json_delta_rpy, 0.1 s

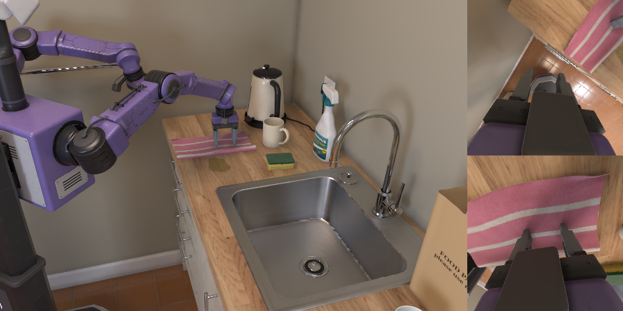R 659 -302 924, 0 0 -100, 64 -77 0, 60. L 545 -27 1065, 24 -9 -97, -35 -94 0, 50. Camera -614 -1031 1751, 75 41 -52, 48 -88 0

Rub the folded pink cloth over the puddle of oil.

{"right": {"position": {"x": -5.7, "y": -1.7, "z": 0.0}, "rotation": {"roll": 0.0, "pitch": -0.1, "yaw": -5.9}}}
